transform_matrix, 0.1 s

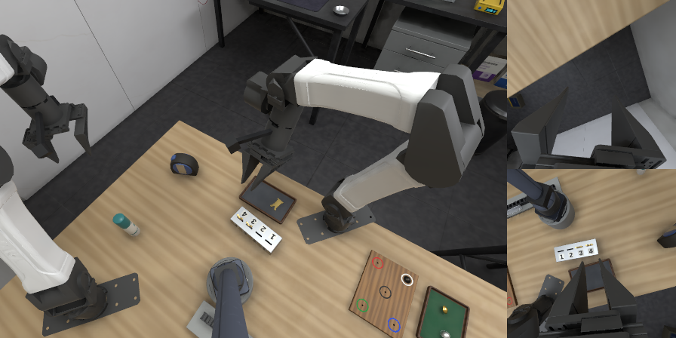R 167 -98 136, -27 41 -87, 86 52 -2, 25. L 397 295 108, -4 -1 -100, 3 100 -1, 75. Camera -95 -22 631, 50 -17 -85, -32 -95 0
right matrix: -0.440 0.856 -0.271 0.167 0.752 0.516 0.409 -0.098 0.490 -0.024 -0.871 0.136; gripper: 0.025
left matrix: -0.999 0.025 -0.041 0.397 0.026 1.000 -0.005 0.295 0.041 -0.006 -0.999 0.108; gripper: 0.075

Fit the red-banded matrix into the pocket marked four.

right matrix: -0.450 0.855 -0.257 0.169 0.765 0.518 0.382 -0.104 0.460 -0.025 -0.888 0.148
left matrix: -0.999 0.026 -0.041 0.397 0.026 1.000 -0.005 0.295 0.041 -0.006 -0.999 0.108
